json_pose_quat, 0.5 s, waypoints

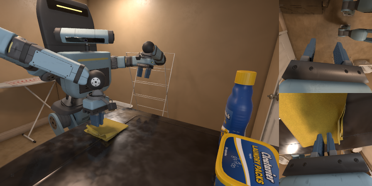R 525 -371 1072, 0 -5 -100, 0 -100 5, 11. L 500 48 1200, -4 -25 -97, -99 17 0, 49. Camera 956 -762 1369, -49 82 -29, 86 52 2
{"right": {"position": [0.525, -0.371, 1.072], "rotation": [0.023, 1.000, 0.000, 0.001], "gripper": 0.011}, "left": {"position": [0.500, 0.048, 1.200], "rotation": [0.099, 0.640, -0.757, 0.083], "gripper": 0.049}}

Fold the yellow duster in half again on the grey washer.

{"right": {"position": [0.525, -0.381, 1.058], "rotation": [0.024, 1.000, 0.000, 0.001], "gripper": 0.050}, "left": {"rotation": [0.098, 0.641, -0.757, 0.083]}}
